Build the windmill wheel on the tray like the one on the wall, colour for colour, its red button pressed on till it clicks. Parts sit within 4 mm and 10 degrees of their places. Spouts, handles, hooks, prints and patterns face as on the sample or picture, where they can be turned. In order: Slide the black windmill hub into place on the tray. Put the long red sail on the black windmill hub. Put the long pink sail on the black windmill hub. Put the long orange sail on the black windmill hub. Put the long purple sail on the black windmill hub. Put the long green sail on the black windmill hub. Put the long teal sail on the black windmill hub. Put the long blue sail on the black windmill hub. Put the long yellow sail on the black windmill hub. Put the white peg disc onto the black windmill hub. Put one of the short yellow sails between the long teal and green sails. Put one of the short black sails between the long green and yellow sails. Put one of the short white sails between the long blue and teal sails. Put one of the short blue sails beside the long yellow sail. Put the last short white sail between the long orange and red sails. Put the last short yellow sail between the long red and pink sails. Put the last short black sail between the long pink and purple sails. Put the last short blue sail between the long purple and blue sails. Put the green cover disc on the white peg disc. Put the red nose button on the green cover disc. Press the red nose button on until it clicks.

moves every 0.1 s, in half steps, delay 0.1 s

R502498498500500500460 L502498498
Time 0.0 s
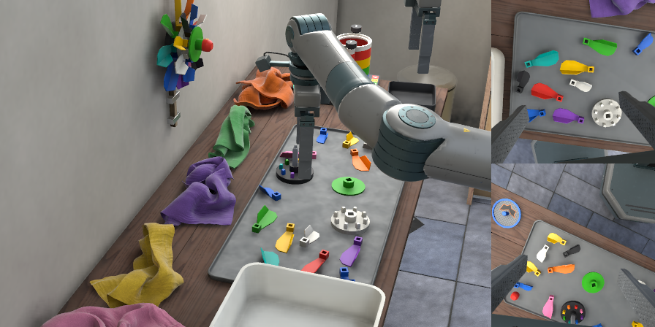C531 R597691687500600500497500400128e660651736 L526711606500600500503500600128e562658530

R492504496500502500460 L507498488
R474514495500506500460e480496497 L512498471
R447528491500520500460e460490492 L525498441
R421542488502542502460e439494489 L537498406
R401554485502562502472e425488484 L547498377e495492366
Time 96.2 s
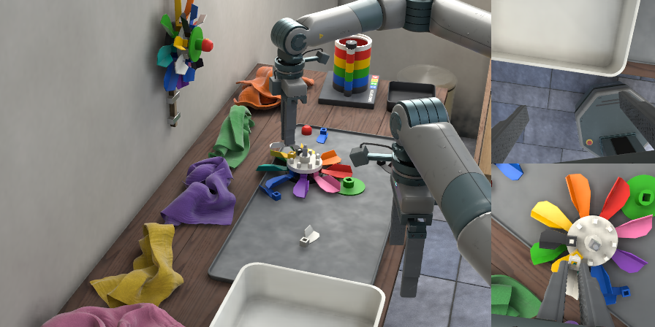C531 R523743681500600501526501403015e601668714 L561711517500600500503500600128e589661439

hold
hold
hold
hold
hold
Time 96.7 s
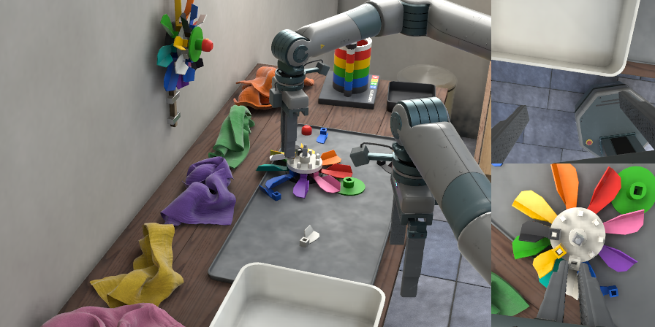C531 R523746675500600500528500404015e599670712 L561711517500600500503500600128e589661439

R504500498500494500500
R504504498500488500500
R504506498
R502510498
R502512498500496500500
R502516498500494500500
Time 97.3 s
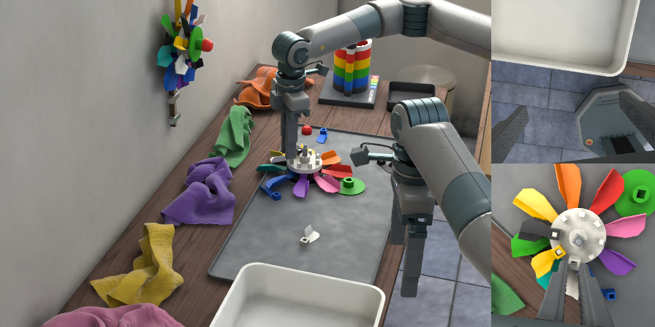C531 R523748675500600500533500406015e599671712 L561711517500600500503500600128e589661439

R502516498
R502514498e494502494
hold
hold
hold
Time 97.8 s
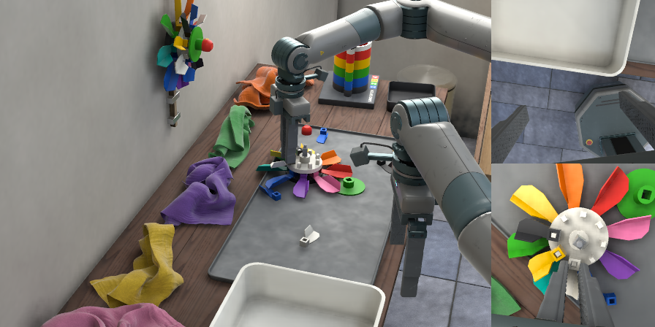C531 R523751675500600500535500406015e599672712 L561710517500600500503500600128e589661439

hold
R502498500500500500510
R502498500500500500503
R502496500
R502484498
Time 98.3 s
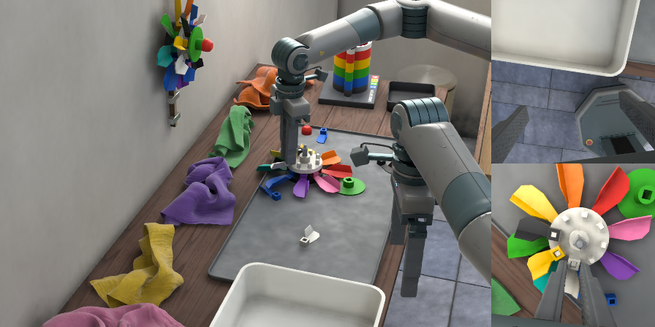C531 R523751675500600500535500406018e599671712 L561711517500600500503500600128e589661439

R500470496500502500500
R495454482500512500500
R488448467500530500500
R481456445500564500500
R474474429500594500509
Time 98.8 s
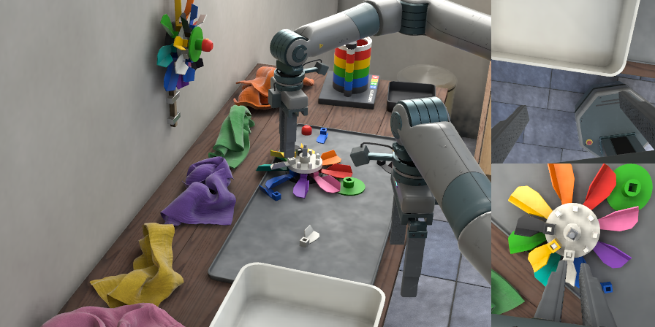C531 R521744671500600500521500402018e597668710 L561710517500600500503500600128e589661439

R470492422500618500500e447490445
R468510420500628502500
R472532427500630502500
R481552441500626500500
R488562461500600500500
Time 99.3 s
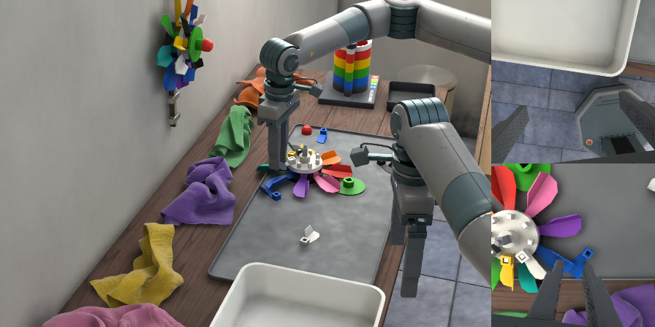C531 R515745657500600500447500415027e589667701 L561711517500600500503500600128e589661439

R493558478500568500500
R497540490
R500520498500516502500
hold
hold
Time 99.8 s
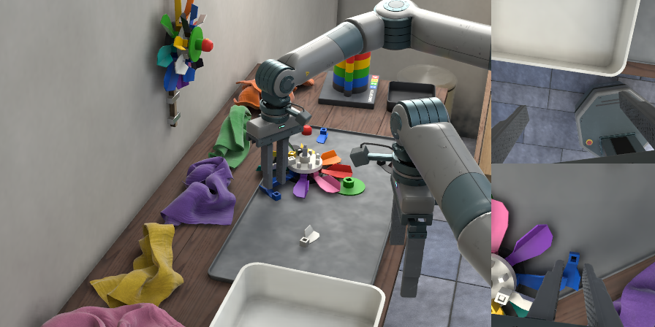C531 R514755653500600500419500442027e585672697 L561711517500600500503500600128e589661439

hold
hold
R502514500
R502528500
R502532500
R502526500
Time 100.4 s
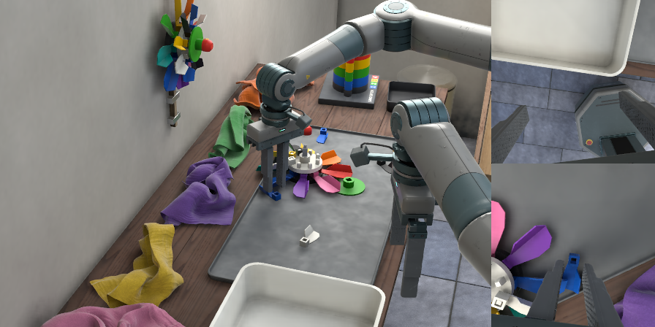C531 R514758653500600500419500442027e585673697 L561711517500600500503500600128e589661439

R502516500
R502508500500500500473
R502502500
hold
hold
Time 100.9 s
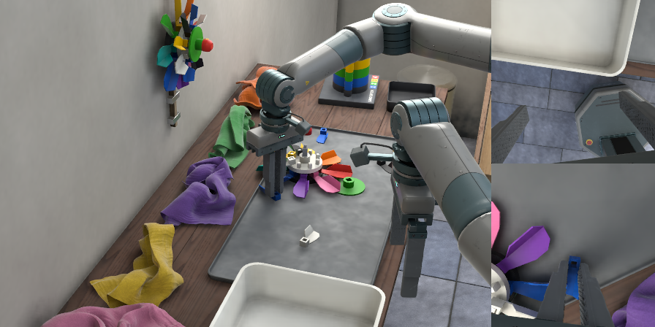C531 R514761653500600500419500442015e585675697 L561711517500600500503500600128e589661439

hold
R503498490
R505498480
R506498470
R506498470
R505498476
R503492484e491494490
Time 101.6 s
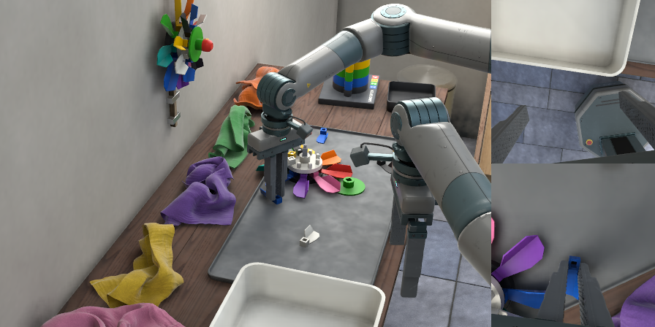C531 R515760649500600500419500442015e584675696 L561711517500600500503500600128e589661439

R502470494500502500500e496482494 Le498500502
R502440504500508500500e502464500
R501400524500526500500e511454511
R503374548500546500500e523440523
R501378588500564500500
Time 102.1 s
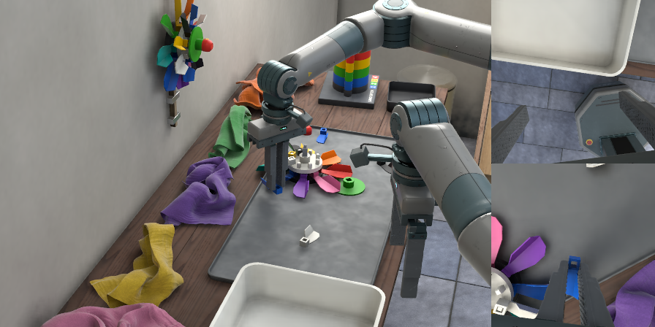C531 R514750649500600500414500449015e584671696 L561711517500600500503500600128e589661439

R505404624500574500500
R508442652500580500500
R521470663500582500500
R554488649500582500500
R591498623500580500500
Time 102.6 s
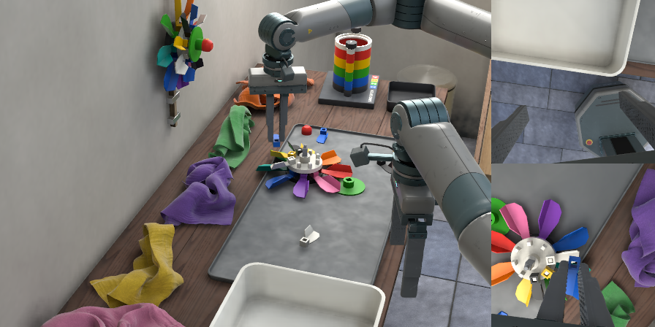C531 R516735676500600500400500499015e594663706 L561711517500600500503500600128e589661439

R616520576500574500500e601504583
R622542534500564500500e594516571
R595558507500544498500e562518545
R558560497500526498500e531522522
R526544497e506518506
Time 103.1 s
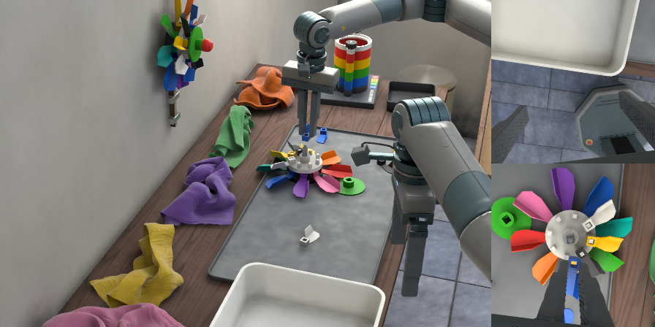C531 R536742688499600500410499543015e613665722 L562710517500600500503500600128e589661439

hold
hold
hold
hold
hold
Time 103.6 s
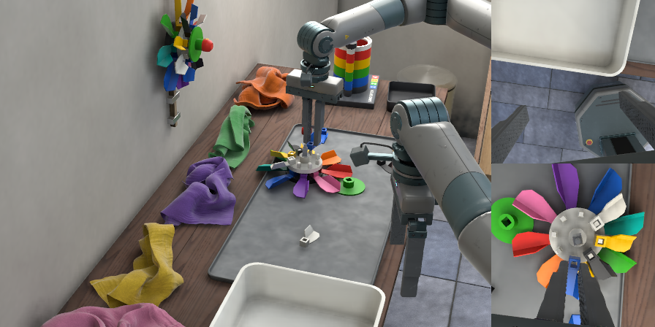C531 R538746688500600500411500546015e615667723 L561710517500600500503500600128e589661439

R502502498
R502506498
R502510498
R502514498500502500500
R502518500
R502518500500504502500
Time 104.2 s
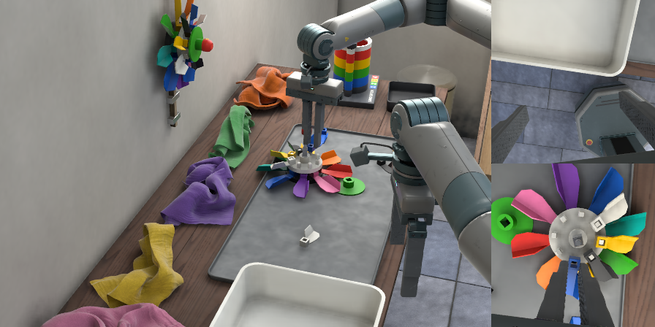C531 R538748688500600500411500546015e615668723 L561710517500600500503500600128e589661439

R502514500
hold
hold
hold
hold
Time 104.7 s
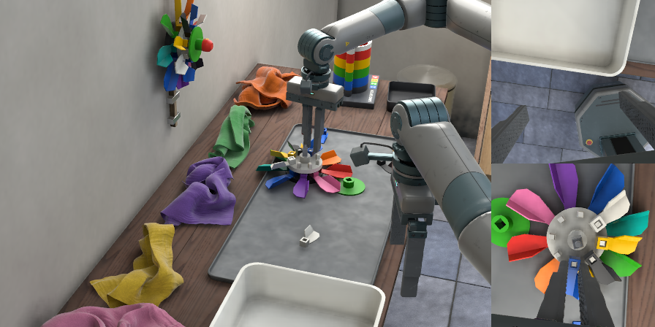C531 R538751688500600500412500547015e615669724 L561710517500600500503500600128e589661439

R502498498500500500510
R502498498500500500503
R502490498
R502476500
R502454492
R501430478
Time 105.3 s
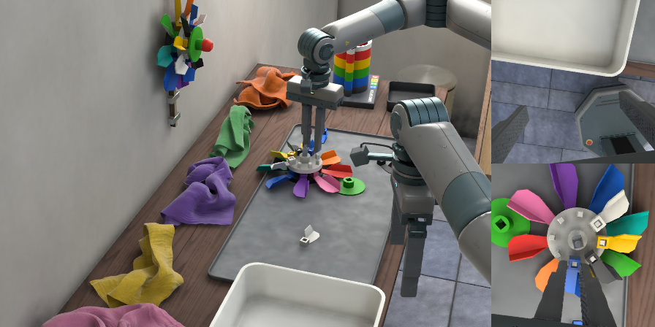C531 R538750688500600500412500547018e615669724 L561711517500600500503500600128e589661439

R497420444
R491422400502502500500
R487440361502504498509e429460446
R485458337
R485474329500504500500
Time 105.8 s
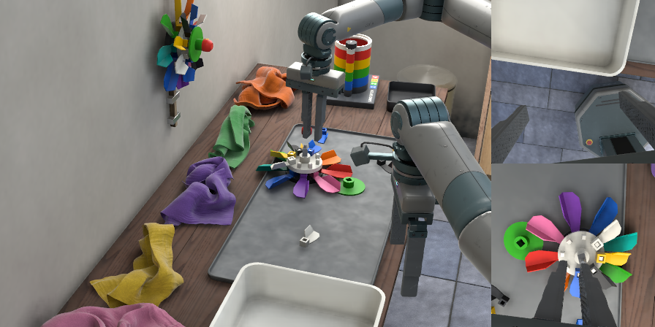C531 R537736675500600500412500548018e609663719 L561710517500600500503500600128e589661439

R487486324500506500500
R487496324e405484403
R484506323498504500500e404490393
R485522327498504500500e408502389
R485542333498506500500e412514383
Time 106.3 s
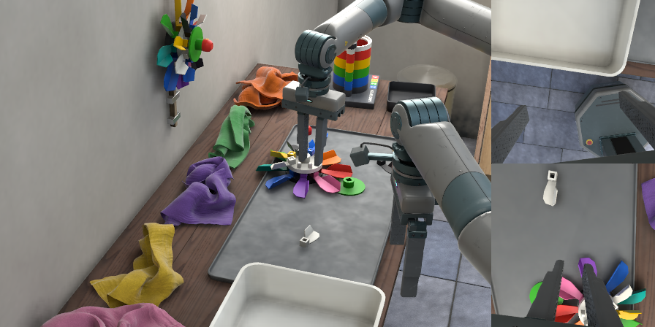C531 R533734640500600501414500551027e590658702 L561710517500600500503500600128e589661439

R488566348
R489590374498504502500
R493600410
R497592448
R501568476
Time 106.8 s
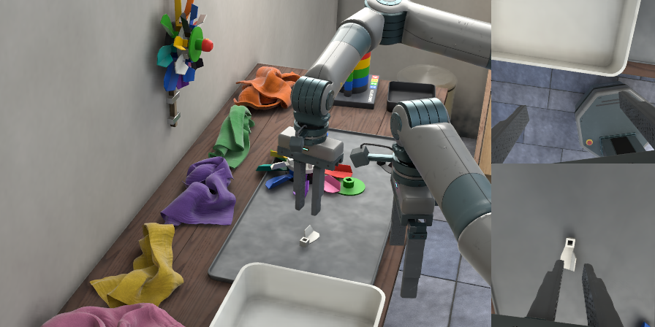C531 R530748611500600501416500554027e575664681 L561711517500600500503500600128e589661439

hold
R502514498
hold
R502500500
hold
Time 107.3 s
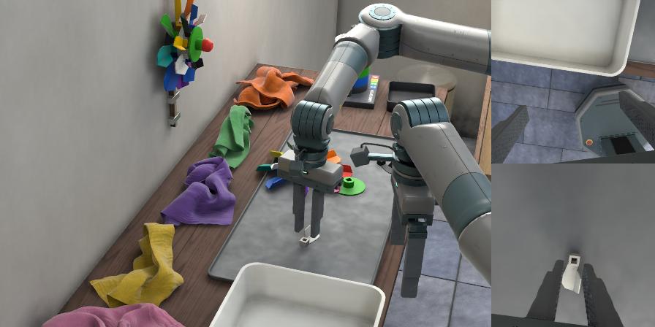C531 R530756607500600500416500554027e574669678 L561711517500600500503500600128e589661439

R502500502
R502508502
R502518502500502500500
R502522502
R502520500
R502512500500500500500
